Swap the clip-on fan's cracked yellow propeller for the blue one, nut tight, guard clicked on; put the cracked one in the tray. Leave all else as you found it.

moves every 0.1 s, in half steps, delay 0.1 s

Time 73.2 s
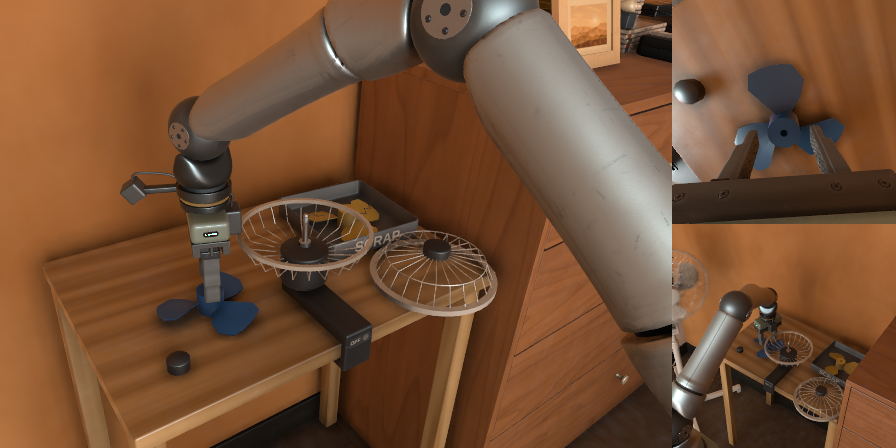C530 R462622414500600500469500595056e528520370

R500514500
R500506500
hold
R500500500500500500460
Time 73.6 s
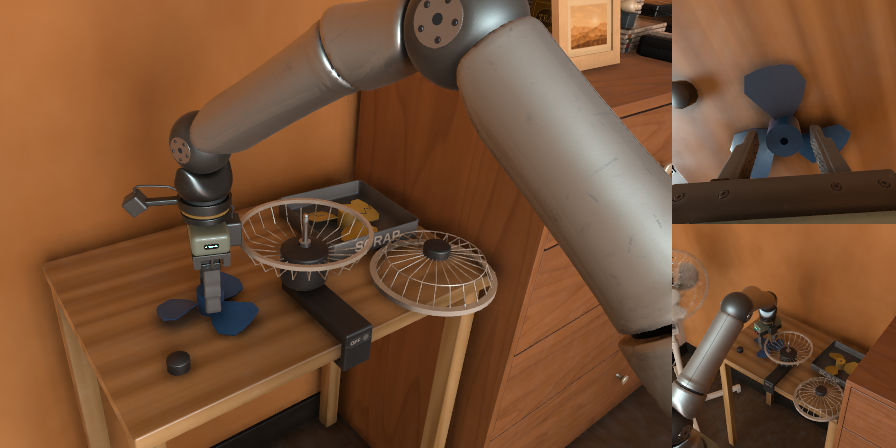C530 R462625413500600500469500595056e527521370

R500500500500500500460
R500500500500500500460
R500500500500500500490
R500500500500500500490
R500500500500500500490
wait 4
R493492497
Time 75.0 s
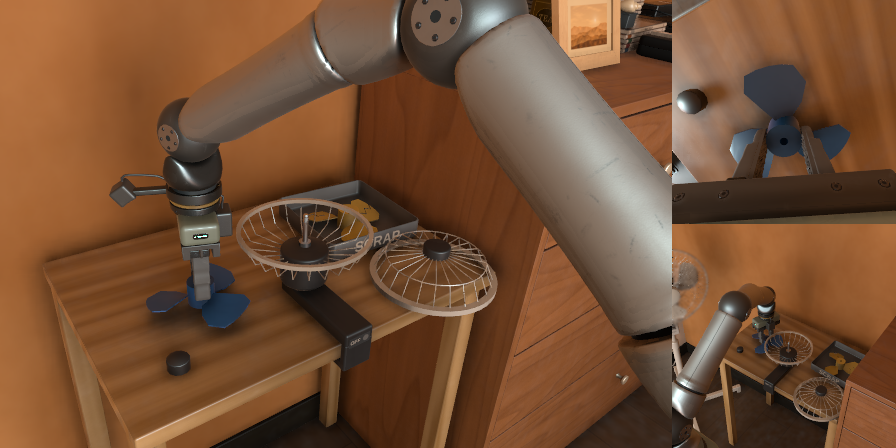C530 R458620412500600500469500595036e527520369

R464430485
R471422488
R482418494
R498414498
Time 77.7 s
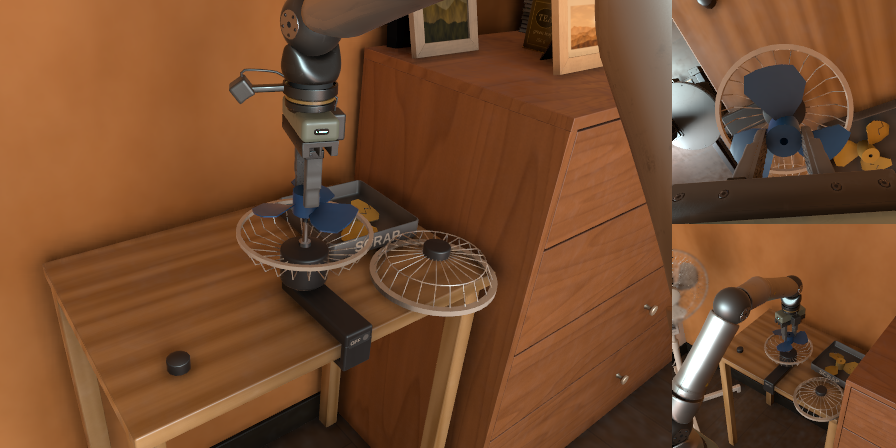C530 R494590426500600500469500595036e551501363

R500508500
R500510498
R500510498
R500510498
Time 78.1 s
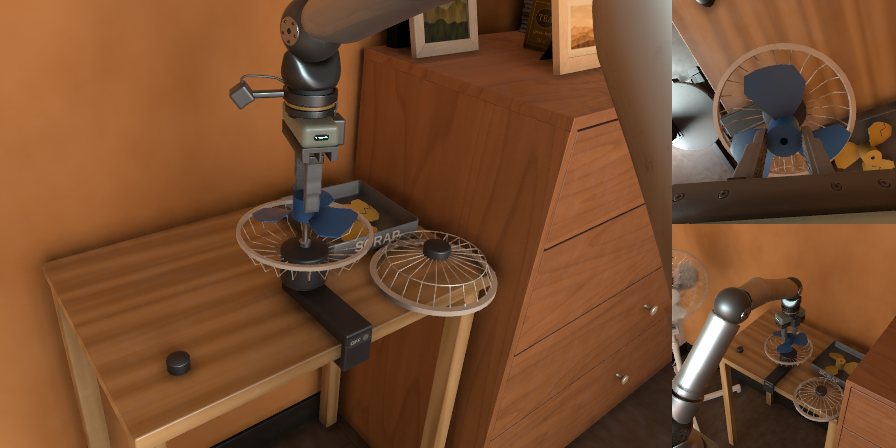C530 R494592426500600500469500595036e551501363

R502510498
R500508498
R500504500
R498504502
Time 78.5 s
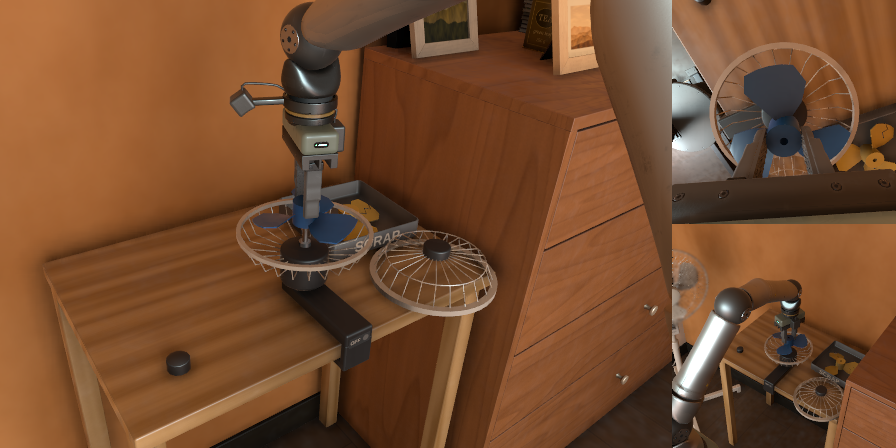C530 R494594426500600500469500595036e551501364

hold
hold
R500502500
R500504500
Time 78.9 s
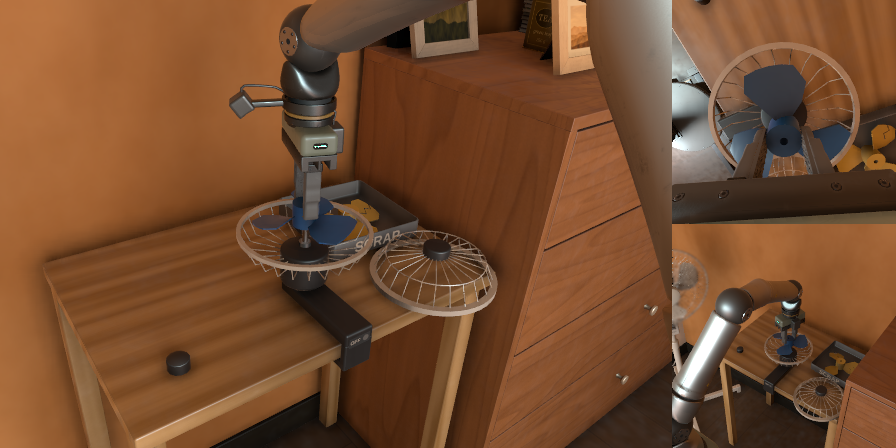C530 R494595426500600500469500595036e551502364

R500508500
R500508498
R500508498
R500508500
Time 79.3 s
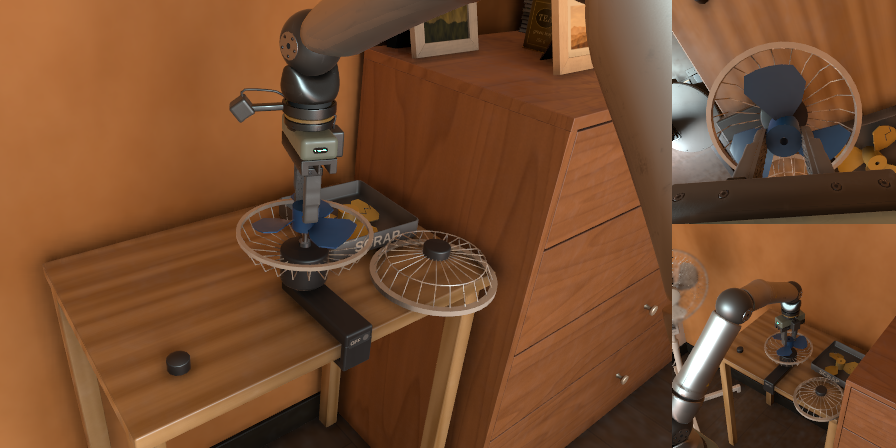C530 R494597426500600500469500595036e550502365

R500510500
R500510500
R500510500
R500510500
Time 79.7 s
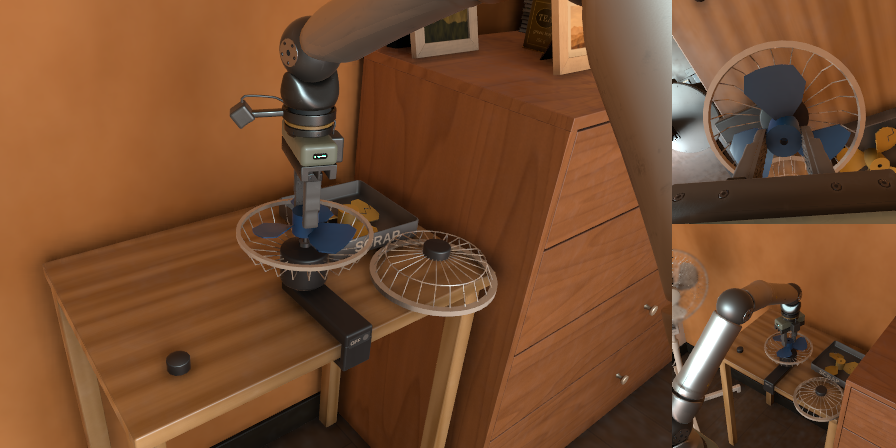C530 R494599426500600500469500595036e550503365

R500510500
R500508500
R500508500
R500510500
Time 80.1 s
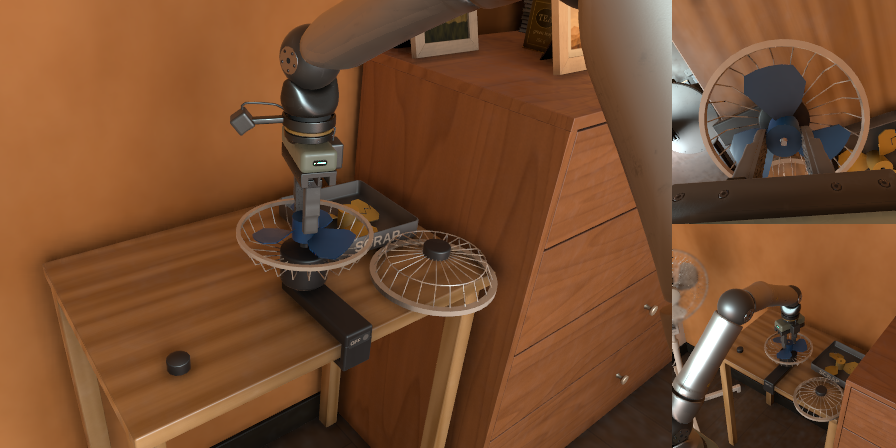C530 R494601426500600500469500595036e550503366

R500508500
R500504500
hold
hold
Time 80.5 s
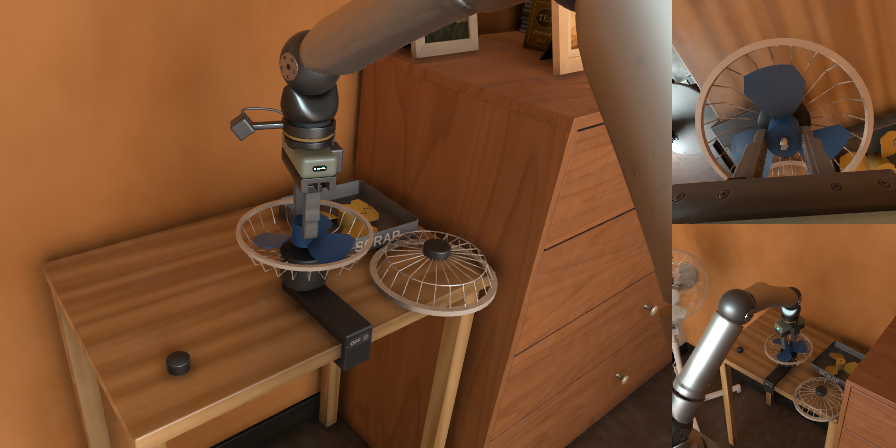C530 R494602426500600500469500595036e549504366

R500500500500500500520
hold
hold
hold
R500488500
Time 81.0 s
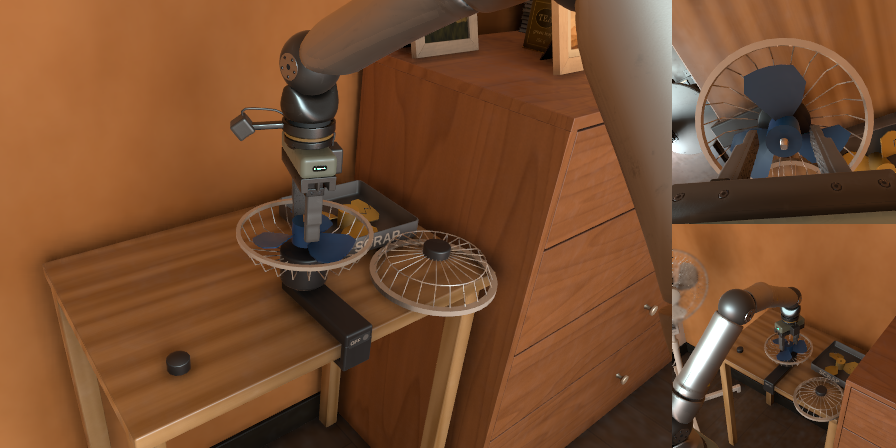C530 R494602426500600500469500595056e549504366

R500466500
R492458492500502500492
R480470476500504500500
R461490455500504500500
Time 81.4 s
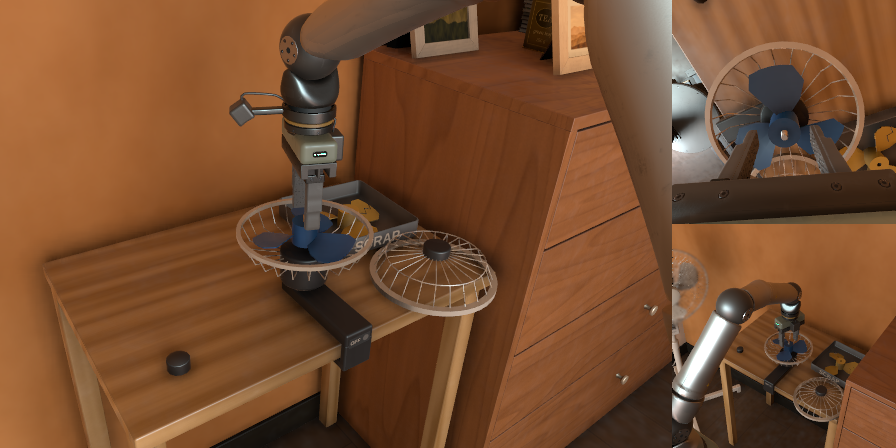C530 R494597425500600500470500595048e550502364

R447506438500504500500
R436518426500506500500
R433522421500506500500
R431524421500506500500
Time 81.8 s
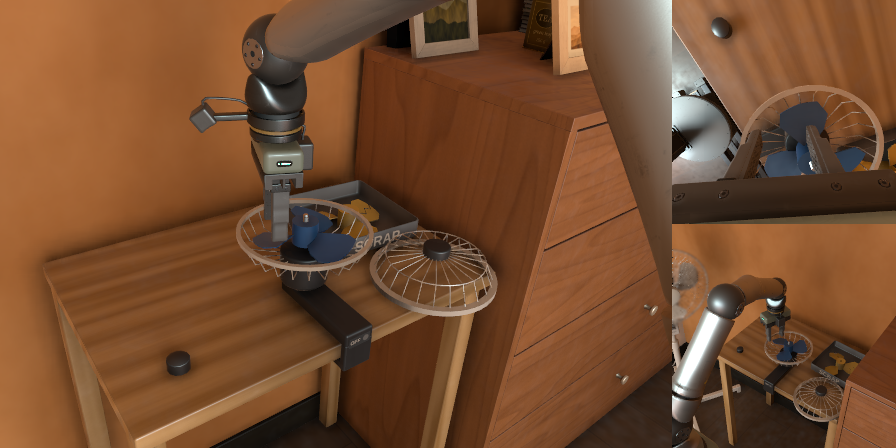C530 R483597412500600500474500596048e545500359

R431528421500506500500
R434532423500506500500
R439540428500506500500
R450550439
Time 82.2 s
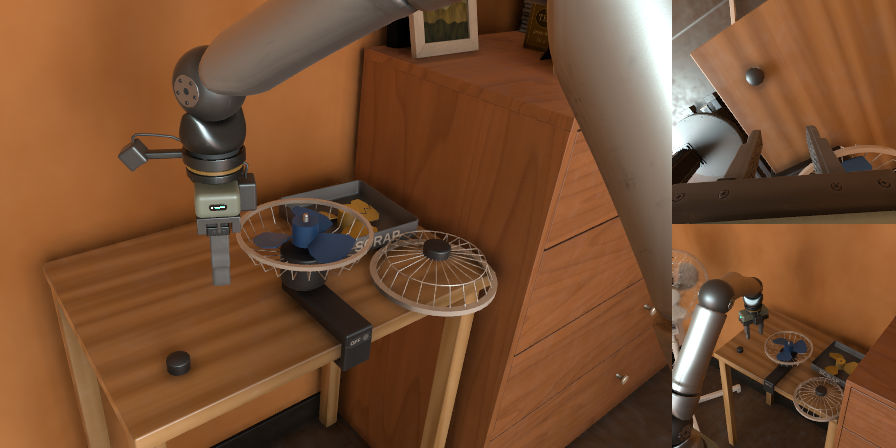C530 R468603395500600500478500598048e536502355

R461558453500504500500
R475558471
R486552483498502502500
R492540493498502502500
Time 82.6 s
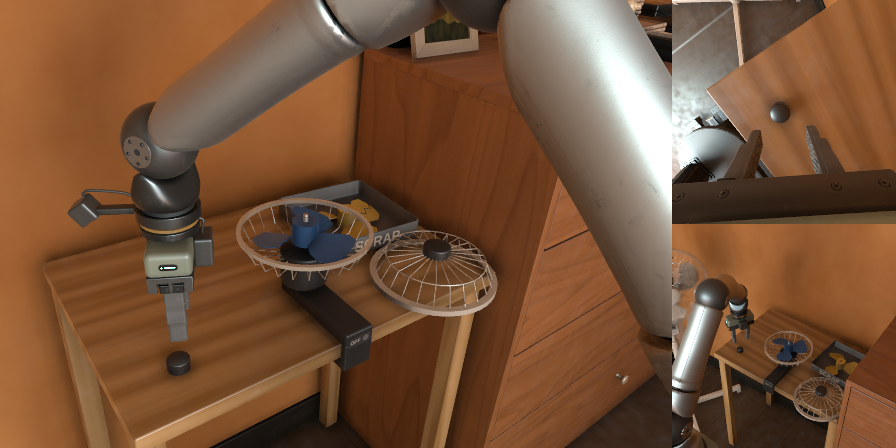C530 R459615384501600500481500598048e527507354

R497530497500502500500
R498518498
hold
hold
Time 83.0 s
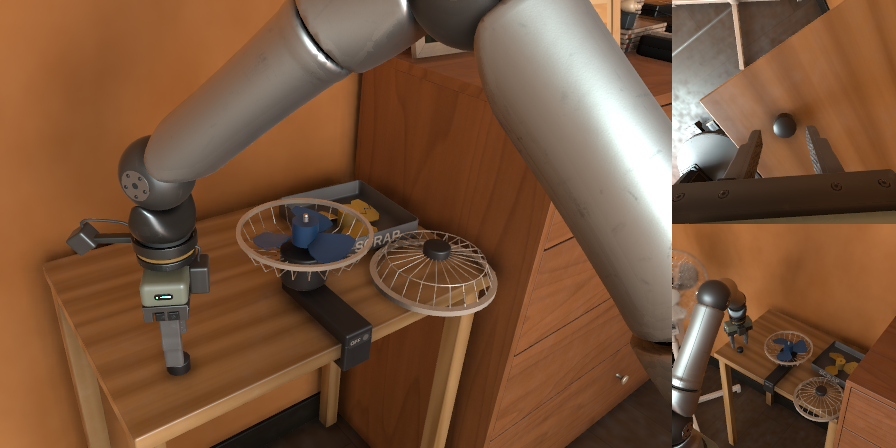C530 R458622383500600500482500598048e525510355

hold
hold
R502508500
R502518502
R502526502
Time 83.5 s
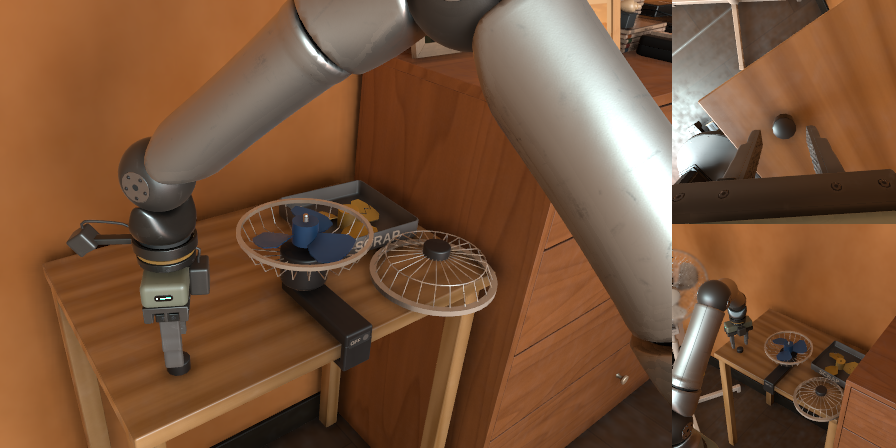C530 R458623383500600500482500598048e524510355

R502530500
R500526500
R500518500
R500508500
